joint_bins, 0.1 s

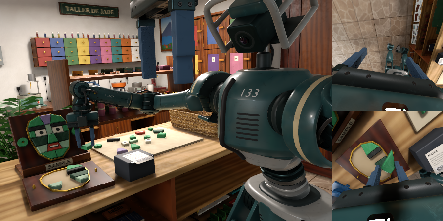R joints 68 63 -50 83 -103 109 114, 478 -446 138, -1 0 -100, -99 16 1, 39. L joints -28 141 58 82 134 -109 37, 409 252 423, 0 0 -100, 0 -100 0, 110. Torso joints 377. Base. Camera 528 572 438, -35 -92 -19, -93 36 -5

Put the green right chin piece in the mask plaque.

134 120 115 127 129 122 149 69 128 128 128 128 128 128 128 255 128 128 128 128
